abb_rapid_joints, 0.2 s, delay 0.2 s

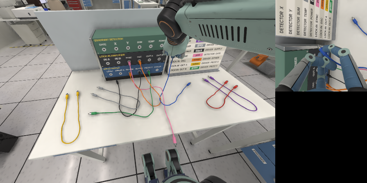R joints -13 -15 100 -47 55 -113, 506 -50 1063, 59 -45 -67, -54 40 -74, 21, tips 0 29 108, 11 6 145, -12 7 145. Torso joints 36. Base. Head -9 49. Camera 96 198 1276, 65 -10 -75, -15 -99 0
MoveAbsJ [-12.6,-14.5,100.1,-46.9,54.6,-113.0], vmax, fine, tool0;
g_MoveTo 20.9;
Set_thumb [0.0,29.2,108.0];
Set_index [10.9,6.5,145.1];
Set_middle [-11.7,6.7,144.9];
Set_torso [36.4];
Set_base [0.0,0.0,0.0];
Set_head [-8.6,48.8];

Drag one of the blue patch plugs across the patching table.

MoveAbsJ [-24.8,-17.5,97.6,-44.3,55.0,-123.4], vmax, fine, tool0;
g_MoveTo 5.5;
Set_thumb [0.0,29.3,108.7];
Set_index [-3.7,5.7,138.3];
Set_middle [2.9,5.8,138.1];
Set_base [0.1,0.2,0.0];
Set_head [-8.8,48.8];
